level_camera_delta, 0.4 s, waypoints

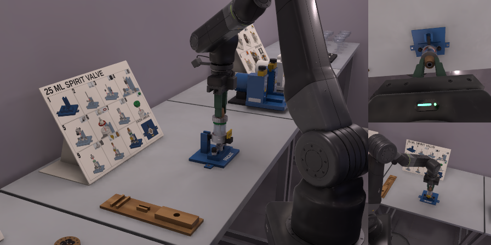R 112 421 1257, 0 100 0, 46 -1 89, 25. Base. Camera 578, 0 34 94, 100 0 0

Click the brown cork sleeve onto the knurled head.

R500504500500500501511 B500500500
